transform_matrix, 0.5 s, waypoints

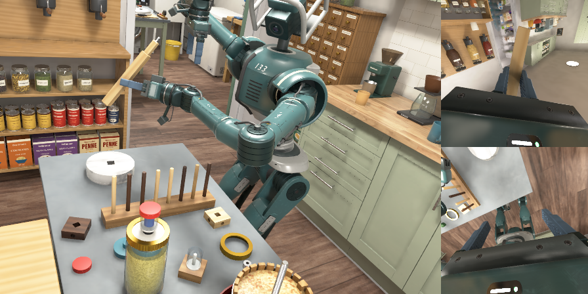R 316 -83 1211, 0 0 -100, 0 -100 0, 110. L 547 46 1142, 86 -52 2, 48 80 36, 23. Base. Camera 637 1122 1518, -33 -82 -46, -94 29 16
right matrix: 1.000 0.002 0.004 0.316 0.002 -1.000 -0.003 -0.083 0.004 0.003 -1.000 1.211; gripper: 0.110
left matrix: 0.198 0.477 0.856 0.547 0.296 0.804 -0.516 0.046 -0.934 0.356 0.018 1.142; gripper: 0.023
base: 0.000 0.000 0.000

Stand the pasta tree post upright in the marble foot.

left matrix: -0.261 0.185 0.947 0.571 0.114 0.980 -0.160 0.023 -0.959 0.066 -0.277 1.028; gripper: 0.000
